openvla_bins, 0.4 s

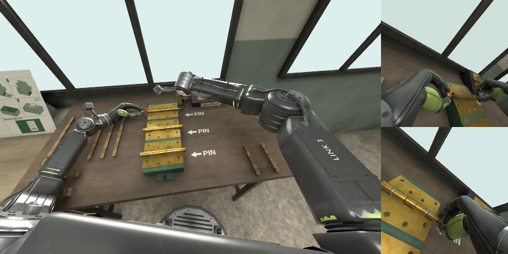R -45 -102 656, 0 64 77, -13 -76 63, 7, tips 14 33 124, 24 59 126, 6 51 124, -10 41 59, -21 40 54. L -253 -77 636, 95 6 29, 14 77 -63, 8, tips 15 -34 124, 24 -56 125, 6 -57 125, -10 -43 56, -22 -42 51. Base. Head 7 50. Camera 1315, 0 -64 -77

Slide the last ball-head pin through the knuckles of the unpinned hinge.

122 129 127 128 128 128 0 128 130 127 127 126 127 128 127 128 128 128 127 128 129 126 138 127 131 126 128 130 0 128 128 128 128 128 128 128 128 128 128 128 128 128 128 128 128 128 128 128 128
